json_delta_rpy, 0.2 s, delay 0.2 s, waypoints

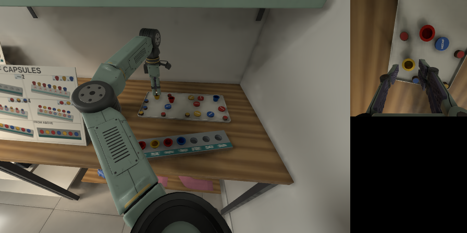R 826 176 868, 0 0 -100, -97 -24 0, 47. Base. Head 6 45. Camera 237 9 1247, 71 8 -70, 11 -99 0

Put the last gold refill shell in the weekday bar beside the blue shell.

{"arm": {"position": {"x": 0.1, "y": 1.2, "z": -21.7}, "rotation": {"roll": -0.2, "pitch": -0.1, "yaw": 0.5}}, "base": {"forward": -0.1, "left": 0.0, "turn_left": 0.0}, "head": {"pan": 0.2, "tilt": -0.3}}
